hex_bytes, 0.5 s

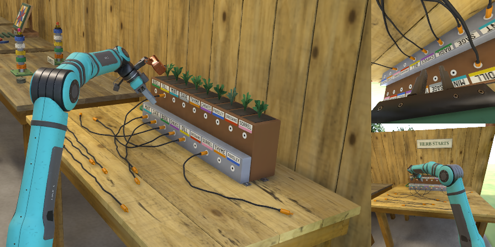R -110 549 1879, 65 76 10, -15 -1 99, 30. Base. Camera 1547, 2 32 95, 100 -5 0

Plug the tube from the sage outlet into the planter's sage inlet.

9012BA7E2B13804B8CB94800800800
